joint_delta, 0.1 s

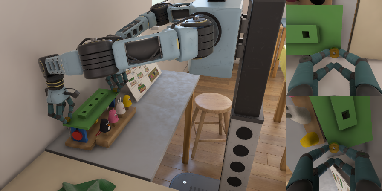R joints 86 15 -104 83 -92 74 -98, 477 -17 123, 0 1 -100, 97 -23 0, 19, tips 19 -18 131, 19 17 131, -19 7 127, -19 -6 127. L joints 85 44 -103 72 -88 73 123, 559 295 123, 0 0 -100, -8 100 0, 19, tips 18 17 131, 19 -17 131, -19 -7 127, -19 6 127. Torso joints 725. Base. Camera -39 902 631, 34 -81 -47, -93 -37 -3

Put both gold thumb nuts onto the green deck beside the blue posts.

R504496496515503501883485t500511496i500485494m500496498r500504498 L502493498505500501247485t500489497i500517493m500505498r500496498 T499 B500500500
